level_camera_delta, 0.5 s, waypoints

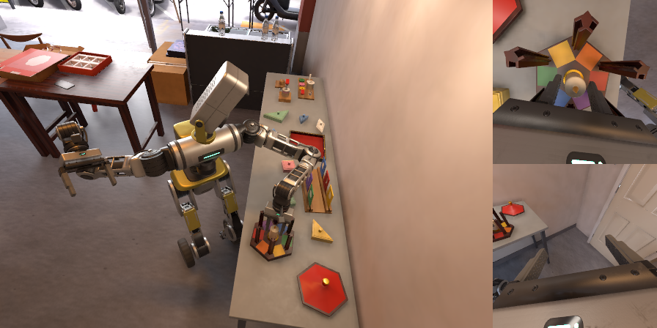R -448 667 522, 52 43 -74, -64 -37 -67, 110. L 162 985 567, -9 96 -26, -94 0 34, 50. Base. Camera 1071, 3 72 69, 100 -4 0

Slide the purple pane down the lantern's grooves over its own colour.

L499400500 B500500500
